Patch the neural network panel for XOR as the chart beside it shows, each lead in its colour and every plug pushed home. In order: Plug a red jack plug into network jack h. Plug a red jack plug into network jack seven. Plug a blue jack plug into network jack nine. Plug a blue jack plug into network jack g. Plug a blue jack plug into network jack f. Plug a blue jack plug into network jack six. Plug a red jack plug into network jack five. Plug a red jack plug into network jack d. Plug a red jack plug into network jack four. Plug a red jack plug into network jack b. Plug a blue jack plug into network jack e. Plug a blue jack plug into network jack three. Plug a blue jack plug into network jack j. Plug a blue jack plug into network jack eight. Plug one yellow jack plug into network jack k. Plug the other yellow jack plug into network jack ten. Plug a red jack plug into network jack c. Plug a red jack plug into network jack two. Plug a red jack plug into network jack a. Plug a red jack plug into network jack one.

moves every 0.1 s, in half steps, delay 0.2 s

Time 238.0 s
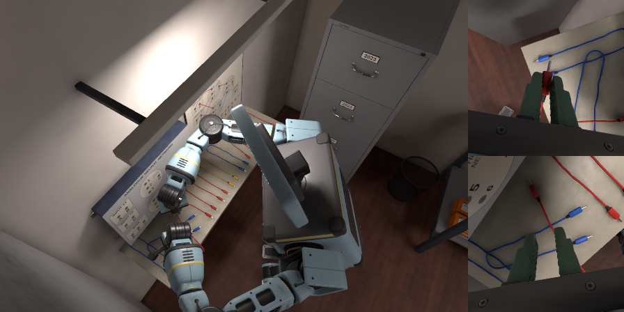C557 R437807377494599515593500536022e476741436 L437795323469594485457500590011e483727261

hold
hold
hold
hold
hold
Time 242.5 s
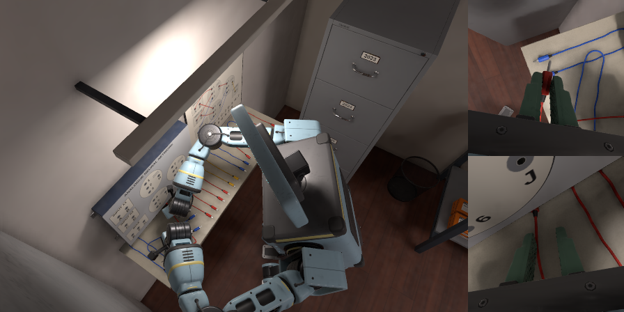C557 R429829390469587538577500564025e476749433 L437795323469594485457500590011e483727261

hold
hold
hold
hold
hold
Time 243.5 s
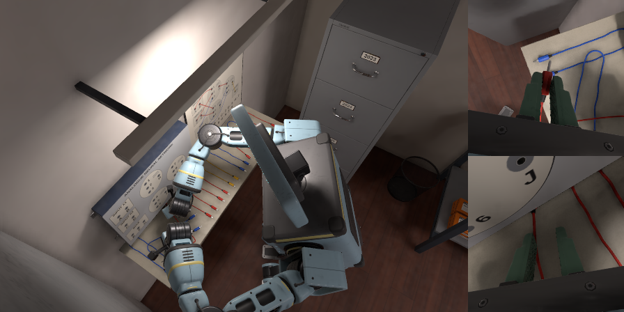C557 R429829390469587538577500564025e476749433 L437795323469594485457500590011e483727261

hold
hold
hold
hold
hold
hold
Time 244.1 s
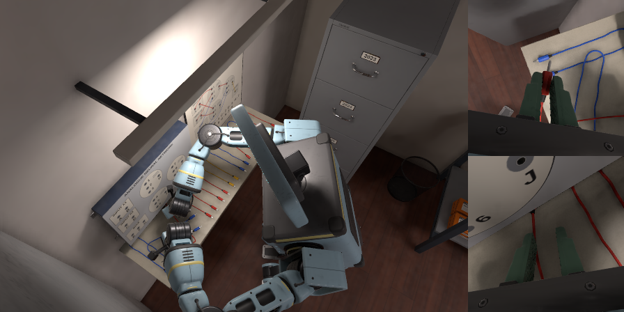C557 R429829390469587538577500564025e476749433 L437795323469594485457500590011e483727261

hold
hold
hold
hold
hold
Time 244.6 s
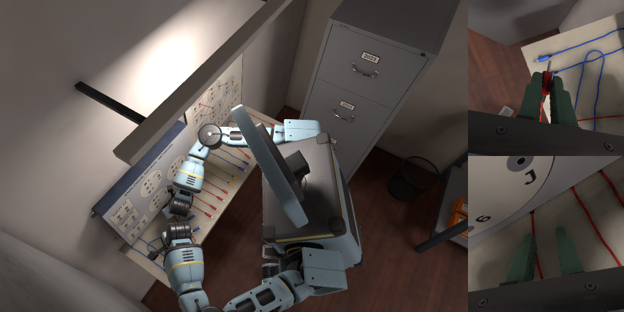C557 R429829390469587538577500564025e476749433 L437795323469594485457500590011e483727261

hold
hold
hold
hold
hold
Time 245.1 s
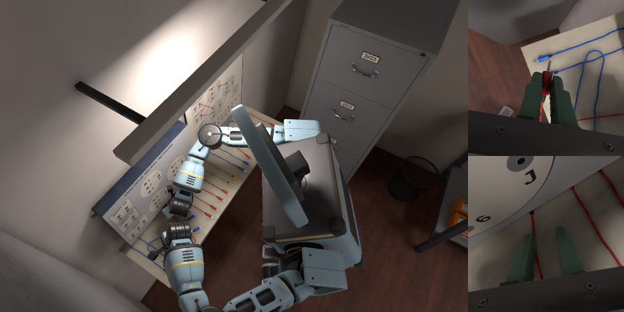C557 R429829390469587538577500564025e476749433 L437795323469594485457500590011e483727261

hold
hold
R504492495497504499500 L505500497500502500500
R508482487492506496500 L514500493500506500500
R514468478487510492500 L526500485500510500500
R520460472484514487497 L536500478500512500500
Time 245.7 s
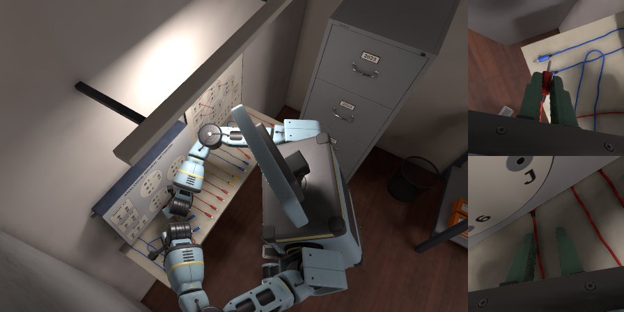C557 R429829389470588538578500563025e476748433 L437795323469594485457500591011e483727261

R518460470484514487500 L542500476500514500500
R515466475486512490500 L546502476500516500500
R510478483491508494500 L545502474500518500500
R508486490492506496500 L547500473500518500500
R504488492495504496500 L547500473500516500500
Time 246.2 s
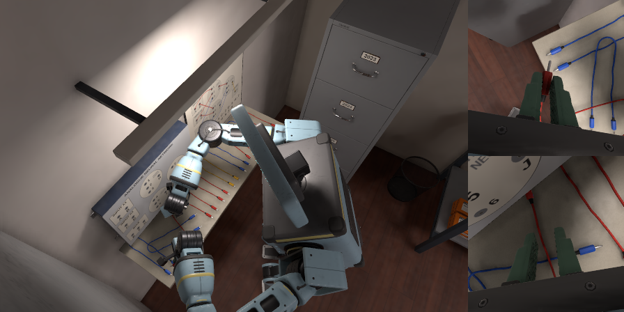C557 R433820383482594528584500554022e476745434 L447795317467594489469500595011e489728251

R505488494496504498500 L548500474499516498500
R504490492496504498500 L546502476499516498500e536502461
R504490495496504498500 L542502476499516498500e537500462
R504494495496502498500e500492500 L531500481500512500500
R503496498 L521500488500508500500
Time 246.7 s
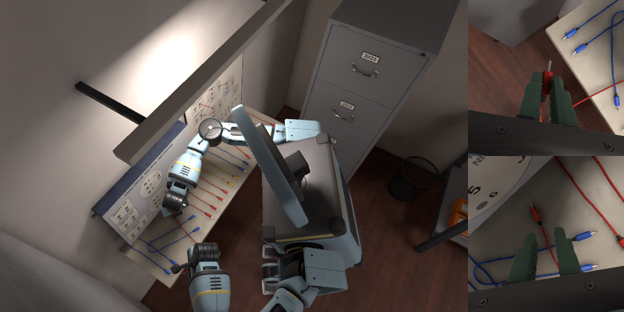C557 R435816380486596524586500550022e476744434 L460795310466594495484500599011e499729240

hold
R500502500
L500500500
hold
hold
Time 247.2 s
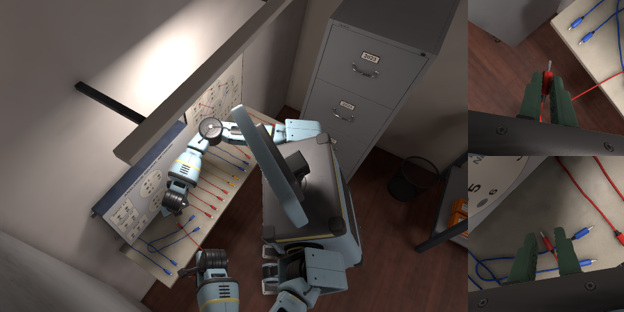C557 R435815380487596523587500549022e476743435 L464795307466594497491500600011e503729236

hold
R502500496 L495500503
R505502489499502498500 L490500507
R511504480 L482500512
R515504475 L474500515
R517504471 L471498518
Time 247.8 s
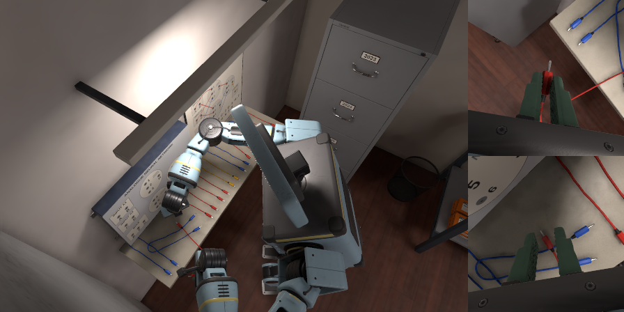C557 R436815379488597523587500549022e476743434 L464795308466594497491500600011e502729237

R515504473497500499500 L474498518
R514504478 L479500515
R508502487 L487500509
R503500493 L493500505
hold
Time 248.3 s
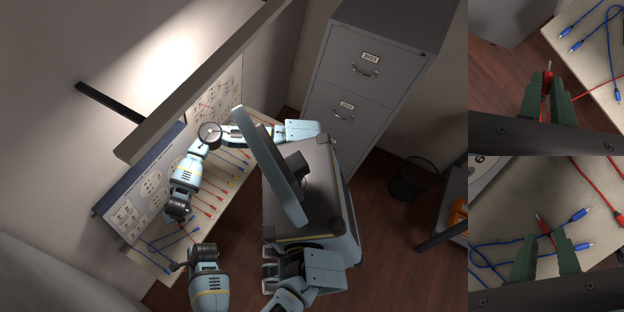C557 R440816372488597521587500549022e475744430 L457795312466594497491500600011e497729241

hold
hold
R497510499507492503500
R494524499513482508503
R490542500522470514500
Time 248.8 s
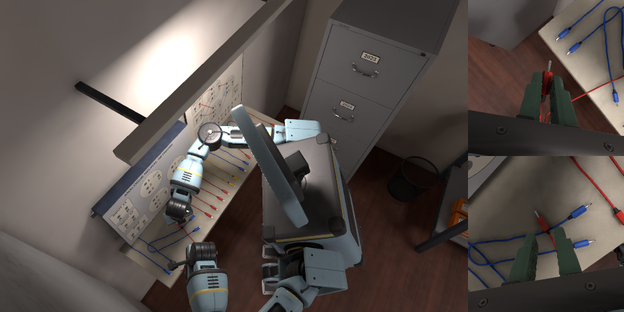C557 R440817371488597522587500549022e475744429 L456795313466594497491500600011e497729242

R487552499526462521504
R489548498522466519500
R493532500515476514500
R496516501507488507500
hold
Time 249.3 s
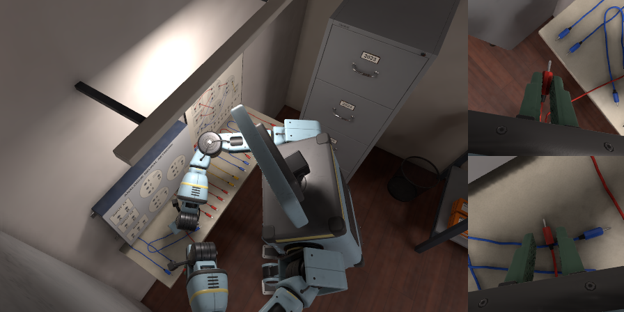C557 R437827371467588533570500571026e475747422 L456795313466594497491500600011e497729242

hold
hold
R500508500
R500518500497500499496
R500530500496500498500
R499536503498500497500
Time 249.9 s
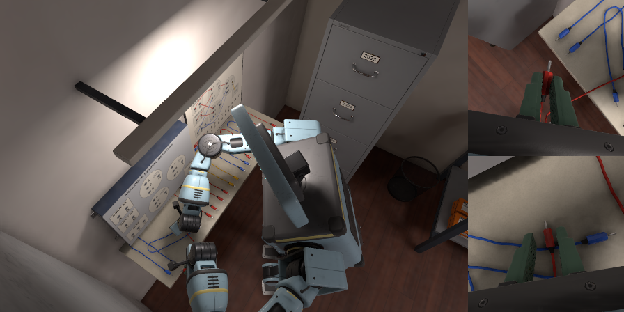C557 R437830371464587533568500573026e475748420 L456795313466594497491500600011e497729242

R500536500
R502530499
R503520498
R502510499
R501504497
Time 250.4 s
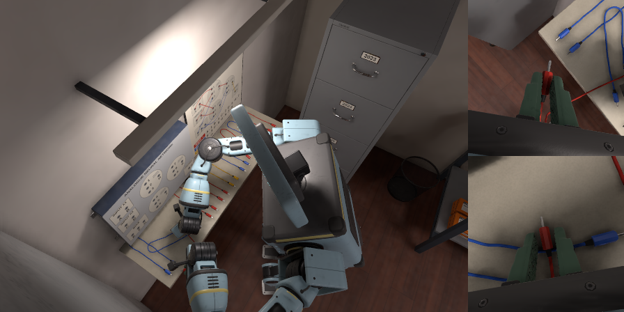C557 R438838371466588532568500573022e476754420 L456795313466594497491500600011e497729242

hold
hold
R500500500499500498478
hold
R501500502500500500500
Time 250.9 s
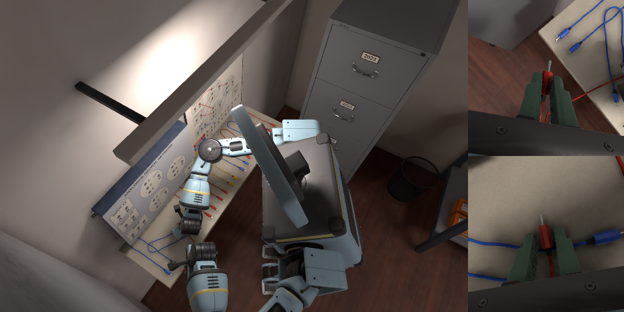C557 R438839371466588532568500573022e476755419 L456795313466594497491500600011e497729242

hold
hold
hold
R498492501
R497482502 L500498500
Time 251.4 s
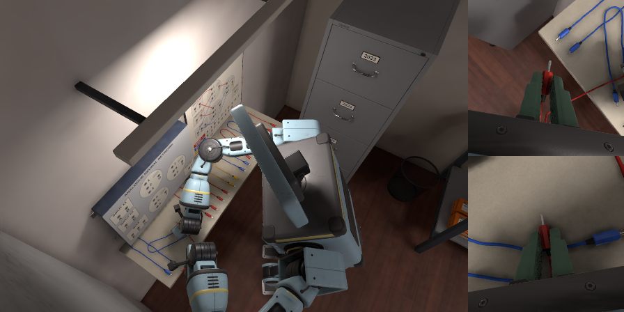C557 R438839371466589532568500573011e476754419 L456795313466594497491500600011e497729242

R497464509499498498500 L499494506
R501446519499494498500 L497490517501502497500
R509426530495490496500 L495480532501504497500
R517414539494484495500 L492470544501504497500
R524408546494480492500 L491462557501506497500
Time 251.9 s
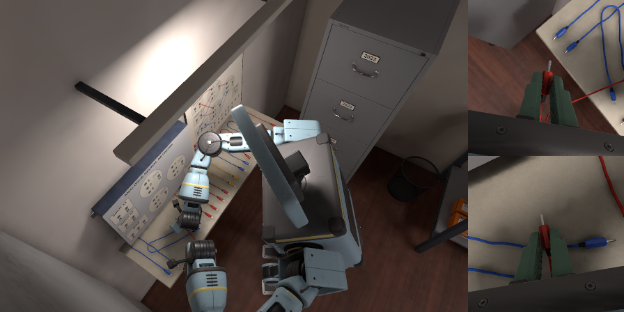C557 R438830373466589530565500576011e475749424 L456794315467594497492500600011e496728243

R530404550496478491500 L489458566499508496500e470466555
R533402552495478489500e528430587 L488454567499508496500
R533402552495478489500 L488454567501506497500
R534402549495478489500 L489456566501506497500
R536402548495482489500 L489454568501510497500
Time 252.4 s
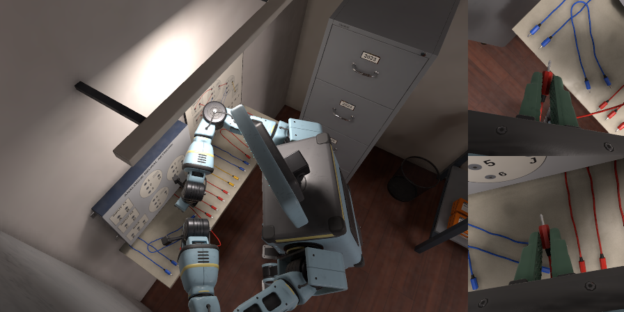C557 R445804386468593518550500587011e479732446 L453783331470595499498500600011e488721256

R540408541497496492500 L488448571503514501500
R548412530499512498500 L488442574503518505500
R555418516499534503500e528444510 L486436578506526508500
R554426509503548508500 L483432582508534512500e496474547
R536442510507542510500 L474442579509538516500
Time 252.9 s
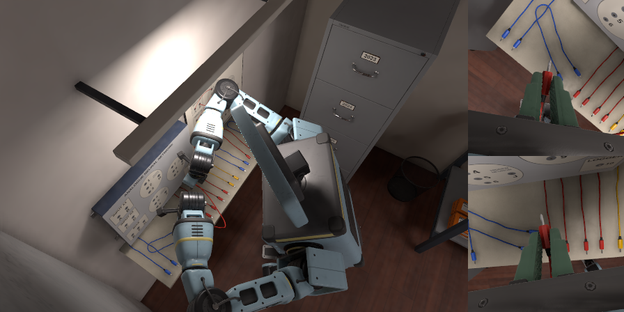C557 R455780397472595514548501588011e489719463 L449769350469595504510499599011e483715271

R506458515508526512500 L464456575510538515500
R466482528508502512500 L454480568511536512500
R437496536509484513500 L446494559511532512500
R428504537506476513500 L448504548510526510500
R437504529505478511500 L459508535507518507500
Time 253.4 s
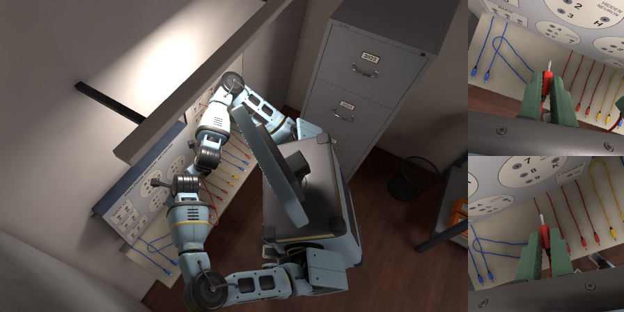C557 R456768402466591525565503576011e494709462 L440758370463590524543494590011e480713282

R458504519504486509500 L474506523505510507500
R478502510 L485502513
R491500504
hold
L500502500
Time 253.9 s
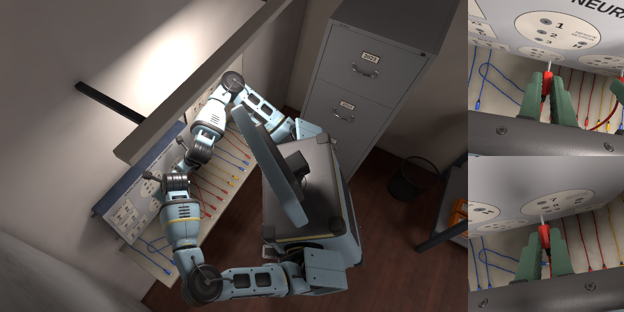C557 R444769408457587523554505584011e494713467 L432759378461586532554493584011e477718287

hold
L500500500
hold
hold
hold
R492512503
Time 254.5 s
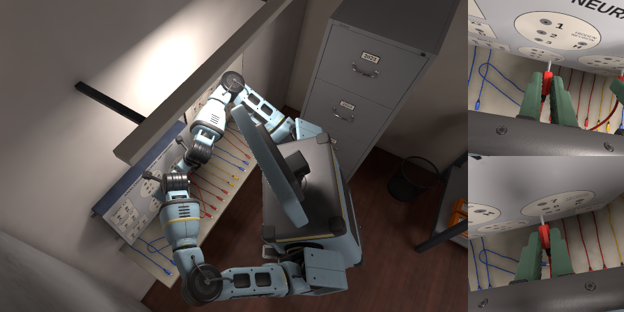C557 R444769408457587523554505584011e494713467 L432759378461587532554493584011e477718287

R486524507501500502500
R482534510
R484540509
R487538506e494512499
R493530505
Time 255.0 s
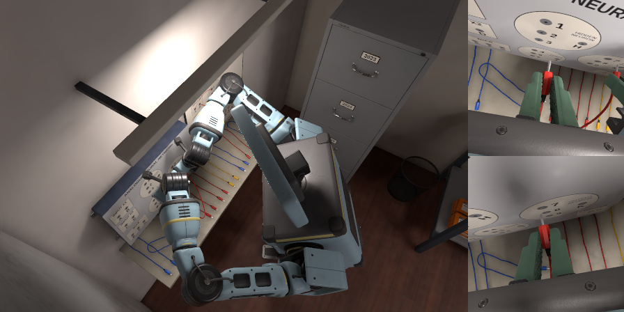C557 R442774409456587524554505584011e493715468 L432759378461587532554493584011e477718287

R493514505
R490506507
R488500508500502500500
R492500506
hold
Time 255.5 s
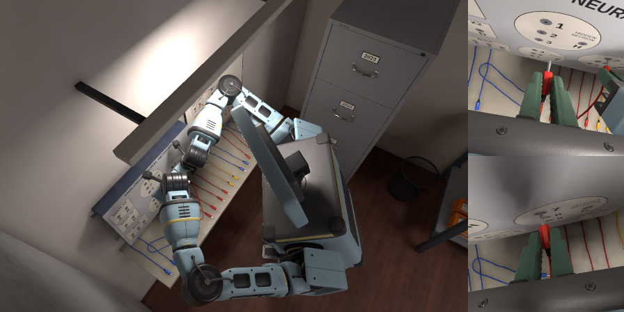C557 R439780410456587524554505584011e493718468 L432759378461587532554493584011e477718287

hold
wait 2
R490502507
R484500511
R479500515
R477502516
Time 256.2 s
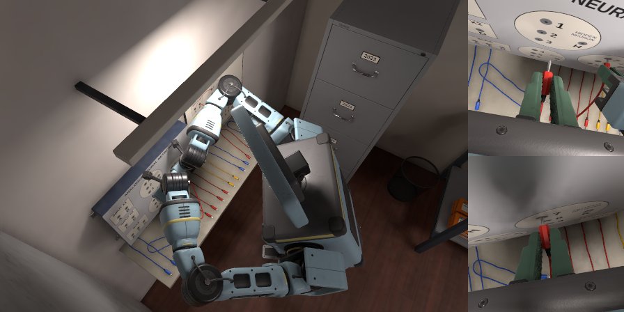C557 R438780411456587524555505584011e492718468 L432759377461586532554493584011e477718287

R479502515
hold
R492502506
R498502501
R500502500
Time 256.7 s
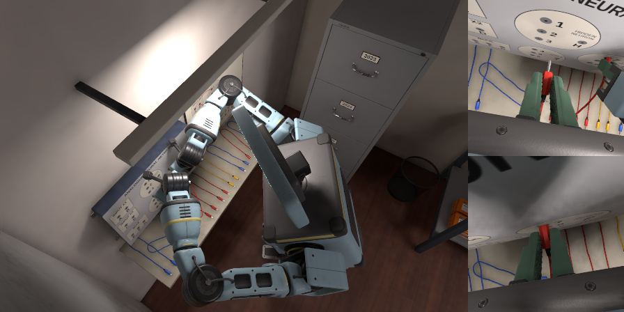C557 R436780412457587523554504584011e493719468 L432758377461586532554493584011e477718287

R500500500501500502500
hold
hold
R498500501500500500511
hold
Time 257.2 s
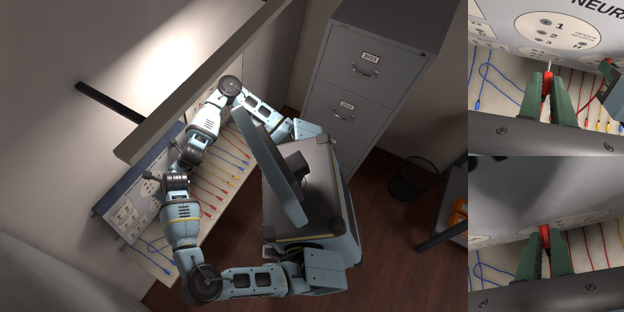C557 R436780412456586524555505584011e492719468 L432759378461587532554493584011e477718287

hold
hold
R503498498
R507490495
R513480494 L501500502
R523470494 L502500506
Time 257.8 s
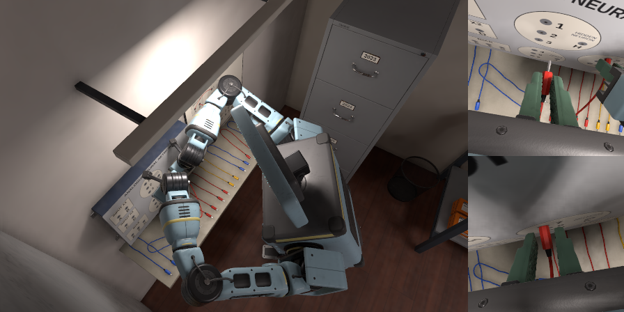C557 R436780412456587524555505584022e493719468 L432759378461587532554493584011e477718287

R537468497 L502500518
R552474501502500499500 L503502532
R562486506 L504504545
R564494509502498496500e522486519 L506504552e498494547
R556498510e520486515 L506502547e501494543
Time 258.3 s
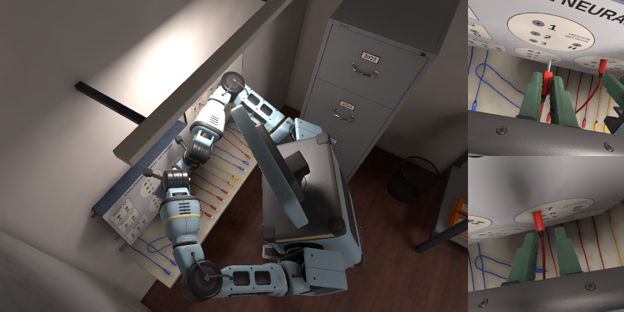C557 R444773411456586524554504584022e495715470 L432759381462587532554493584011e477718290

R539500507 L504502534e502496530
R524500503 L501500519
hold
hold
hold
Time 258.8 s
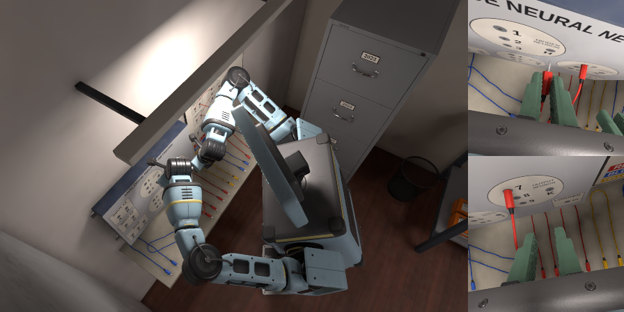C557 R457772413457587525554503584022e500713474 L433760392462587532554493584011e476717300

hold
L495516506499500498500
L488530511
L486542512499502498500
L490542510499502498500
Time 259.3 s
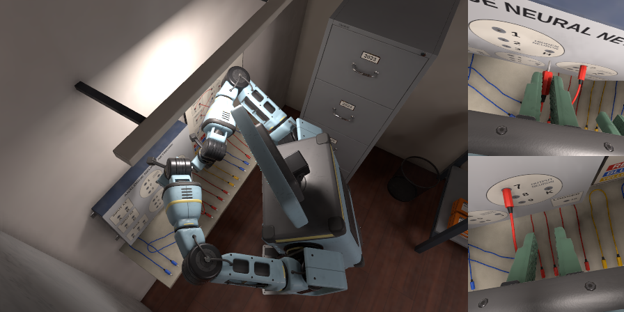C557 R457772413457587525554503584022e500713474 L433761392462587532554493584011e476718301

L490528507
L490512507
L490502507
L490500507
L493500505
